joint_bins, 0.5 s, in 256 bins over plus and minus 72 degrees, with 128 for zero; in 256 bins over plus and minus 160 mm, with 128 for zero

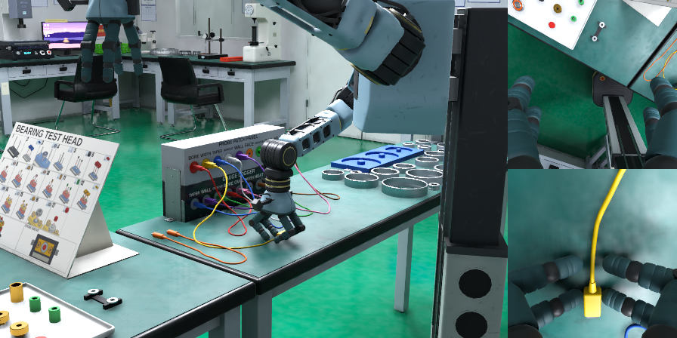R joints 16 53 -62 114 39 -73 84, 310 -202 -7, 1 3 -100, 89 -45 0, 16, tips 19 -16 109, 19 16 109, -19 16 109, -19 -16 109. L joints 125 39 -111 79 -64 97 -53, 522 227 442, 0 0 -100, 0 -100 0, 112, tips 19 66 131, 19 -66 131, -19 -66 131, -19 66 131. Torso joints 780. Base. Camera 69 1251 538, 19 -95 -24, -98 -20 0

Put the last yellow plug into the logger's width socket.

128 128 128 127 128 128 128 0 128 135 128 128 121 128 128 129 128 128 127 128 128 128 128 127 128 128 128 255 128 128 128 128 128 128 128 128 128 128 128 128 128 128 128 128
